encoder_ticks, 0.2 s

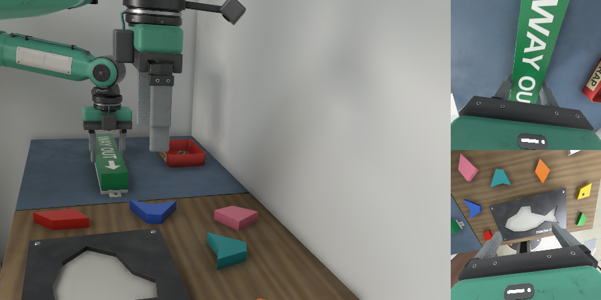R joints 54 35 -67 109 -117 99 -114, 520 -137 242, 0 0 -100, 0 -100 0, 110. L joints 11 43 -28 92 43 -83 115, 492 392 33, -1 0 -100, 100 5 -1, 56. Torso joints 833. Base. Camera 444 -649 374, 31 91 -29, 95 -30 7
2665,2445,1286,3285,714,3178,747,110,2177,2536,1726,3092,2543,1102,3351,56,833,0,0,2048

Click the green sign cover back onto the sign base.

2666,2443,1285,3281,714,3178,745,110,2176,2528,1722,3073,2538,1115,3343,44,832,0,0,2048
